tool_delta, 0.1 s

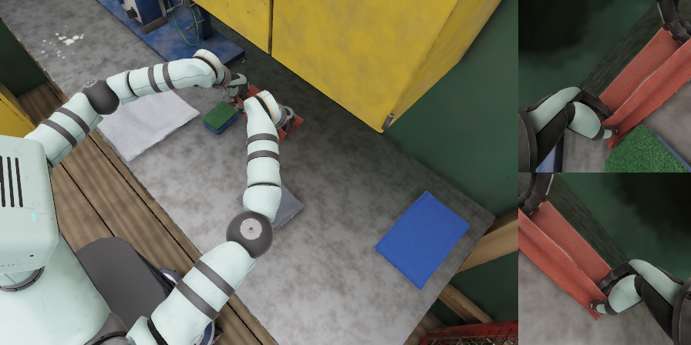R 61 724 551, 0 100 0, 69 0 73, 18, tips 12 20 105, 18 49 105, 4 51 105. L -64 724 671, 0 100 0, -69 0 -73, 15, tips 12 -23 105, 18 -50 106, 3 -51 105. Camera 738, 0 87 49, 100 1 0

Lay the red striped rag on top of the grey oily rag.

R499502505500500500490t501506500i500495500m500495500 L500498504500500500488t501492499i500507500m500505500
